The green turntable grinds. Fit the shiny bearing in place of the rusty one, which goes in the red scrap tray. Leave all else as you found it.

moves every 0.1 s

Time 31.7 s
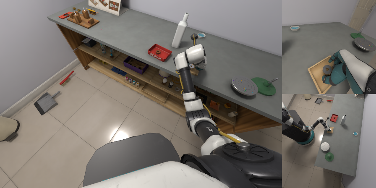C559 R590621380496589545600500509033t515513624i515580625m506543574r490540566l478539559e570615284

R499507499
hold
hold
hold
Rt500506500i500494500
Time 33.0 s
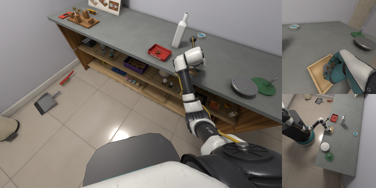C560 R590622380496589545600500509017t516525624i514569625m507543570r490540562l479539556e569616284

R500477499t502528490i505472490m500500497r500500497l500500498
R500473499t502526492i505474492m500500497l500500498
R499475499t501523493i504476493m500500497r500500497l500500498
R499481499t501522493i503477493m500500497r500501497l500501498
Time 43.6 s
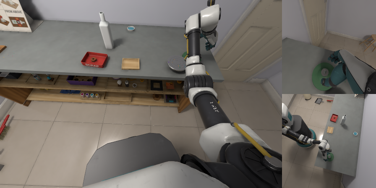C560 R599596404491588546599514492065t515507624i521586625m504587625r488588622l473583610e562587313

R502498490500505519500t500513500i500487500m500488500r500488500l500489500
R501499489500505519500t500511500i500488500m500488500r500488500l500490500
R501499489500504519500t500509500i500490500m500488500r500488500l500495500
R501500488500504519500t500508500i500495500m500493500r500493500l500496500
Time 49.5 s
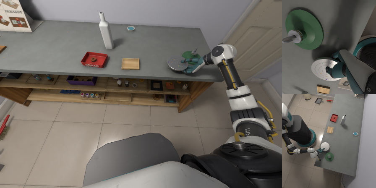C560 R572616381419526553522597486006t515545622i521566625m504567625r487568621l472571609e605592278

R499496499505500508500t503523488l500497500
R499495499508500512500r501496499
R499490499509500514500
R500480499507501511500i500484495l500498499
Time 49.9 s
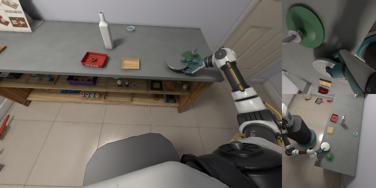C560 R572615381416509554508600495006t515546622i521566625m504567625r488567621l472568609e609589273

R501469499505501507500
R506462502504501504500
R514463507503502504500
R524468514503504503500
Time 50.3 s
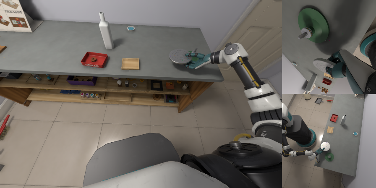C560 R574602383417500556500600500006t515546622i521566625m505567625r488567621l472567609e614580273

R532473519503505503500
R535477521503506502500
R535477522503506502500
R535479522503507502500
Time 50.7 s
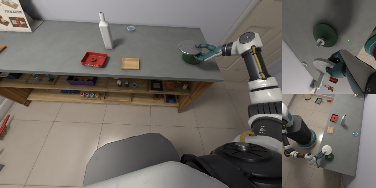C560 R586594390421497561498600503006t515546622i521566625m505567625r488567621l472567609e610580279

R535483521503507502500
R534489520503506502500
R531494519502506502500
R524498515502505502500
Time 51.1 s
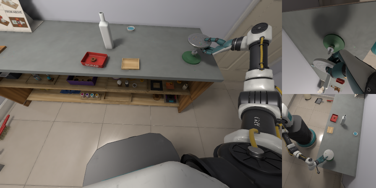C560 R601589399426493567496600507006t515546622i521566625m505567625r488567621l472567609e604578290

R516499510
R507498504501502501500
hold
hold
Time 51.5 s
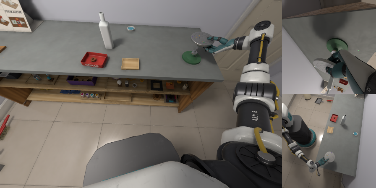C560 R607590404429491570495600508006t515546622i521566625m505567625r488567621l472567609e600576295

R499497497
hold
hold
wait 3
R498496497
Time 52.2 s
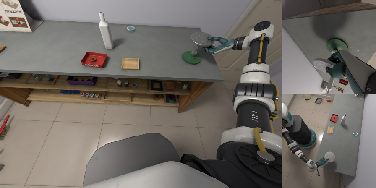C560 R607590404429491570495600508006t515546622i521566625m505567625r488567621l472567609e600576295

R497496496
R498496496501500501500
hold
hold
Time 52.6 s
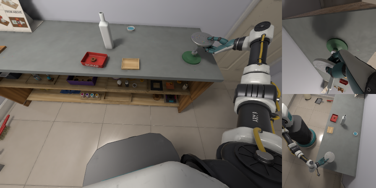C560 R607590403429490570495599509006t515546622i521566625m505567625r488567621l472567609e601576295

hold
R497502497500500502500
R497507496499500504500
R498510496499500504500
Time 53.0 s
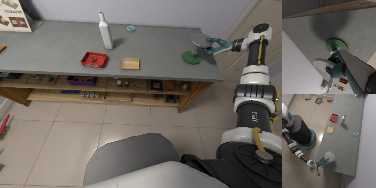C560 R607592403430489570492599508006t515546622i521566625m505567625r488567621l472567609e601577295

R499508497
R498507497500500501500
R498507497
R498509497
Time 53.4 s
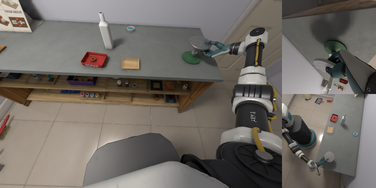C560 R607597403430489570491599507006t516546622i521566625m505567625r488567621l472567609e600577295

R498511498
R498511498
R497509498
R498504498
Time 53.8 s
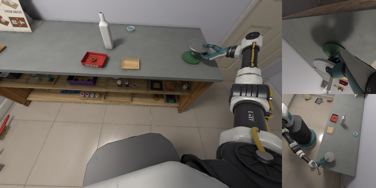C560 R607602403430488570491599507006t516545622i521566625m505567624r488567621l472567609e598578296

hold
hold
hold
R498497497t502512495i499492498m500496499r500499500
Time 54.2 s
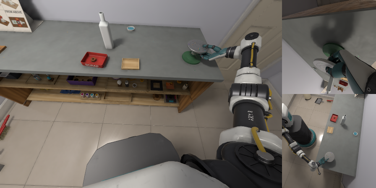C560 R607603403430489570491599507006t516545622i521566625m505567624r488567621l472567609e598578297

R498498497t501500500i500499500m500499500r500499500
Rt500498500i500502500m500502500r500502500l500502500
R499499497t500497500i500504500m500504500r500505500l500505500
R499499496t499483500i500511500m500510500r500510500l500511500
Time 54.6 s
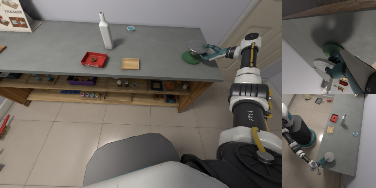C560 R607603403430488570491599507013t516542623i521569625m505570624r488570621l472570609e598578297

R500499495t499468501i500525500m500523500r500518501l499520501
R504499491i500518500m500523500r500514501l500514501
R509498487t500482500i500506500m500521499r500507500
R515498482t500493500i500496500m500505500l501500499
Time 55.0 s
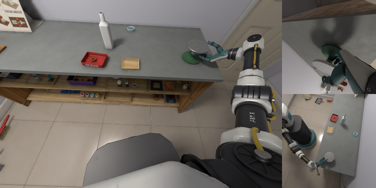C560 R610603401430488570490599507065t515511624i521587625m504596624r488585622l472586610e600578295

R518497477m500494501
R521496474500500499500m500489501
R522495473m500491500
R523488474498500498500
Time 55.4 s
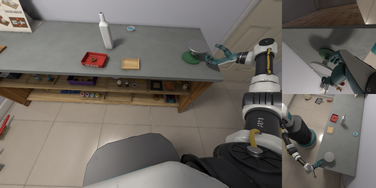C560 R618602392430489570491599507060t515510624i521585625m504585625r488585622l473587609e607577287

R523481474497500496500
R521475476496499495500
R518475478496499494500
R513478484497500496500
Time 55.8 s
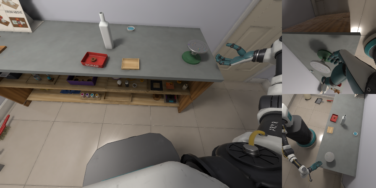C559 R627594384429498570498600501060t515510624i521585625m504584625r488585622l473587609e613571281

R508485488498500497500
R504491493
hold
hold
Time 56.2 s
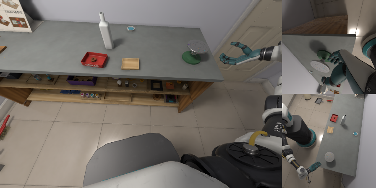C559 R629592382429500570500600500060t515510624i521585625m504584625r488585622l473587609e615568280

hold
hold
hold
R498498497
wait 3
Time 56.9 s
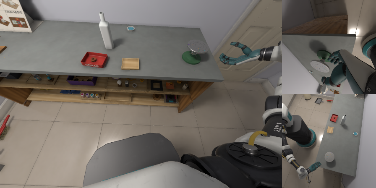C559 R629592382429500570500600500060t515510624i521585625m504584625r488585622l473587609e615568280

hold
hold
hold
hold
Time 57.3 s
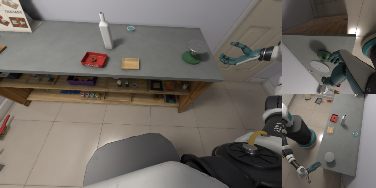C559 R629592382429500570500600500060t515510624i521585625m504584625r488585622l473587609e615568280

hold
hold
hold
hold
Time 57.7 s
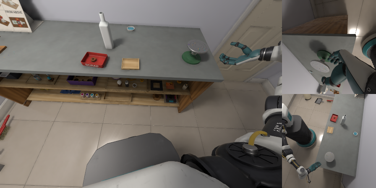C559 R629592382429500570500600500060t515510624i521585625m504584625r488585622l473587609e615568280

done
